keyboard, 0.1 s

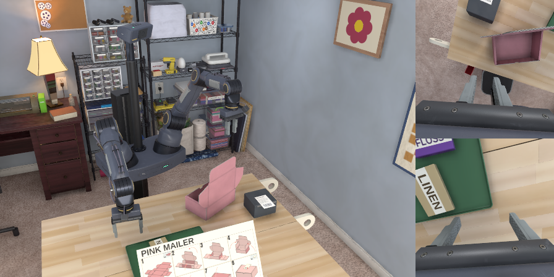R -320 1037 1162, 0 100 0, -96 0 -26, 91. L 119 773 1580, 0 100 0, -80 0 -59, 30. Base. Camera 1120, 0 46 89, 100 -1 0

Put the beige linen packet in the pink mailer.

R> s1 B 7 -7 2.7
